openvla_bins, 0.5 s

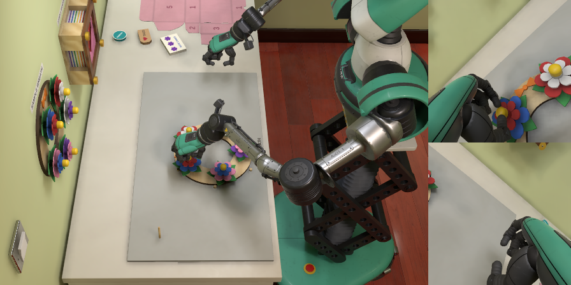R 17 -268 2002, -4 63 77, -100 -1 -4, 16, tips 17 25 106, 17 69 108, 6 43 74, -10 40 66, -21 39 59. L -83 48 1814, -2 64 77, 99 10 -5, 6, tips 18 -31 107, 19 -60 109, 6 -43 69, -10 -41 62, -21 -39 56. Base. Camera 1491, 2 -64 -77

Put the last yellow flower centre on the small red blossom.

128 128 128 128 128 128 41 128 128 128 128 128 128 128 128 128 128 128 128 128 128 128 128 130 130 128 128 128 8 128 129 129 128 127 129 128 128 128 128 128 127 128 128 128 128 128 128
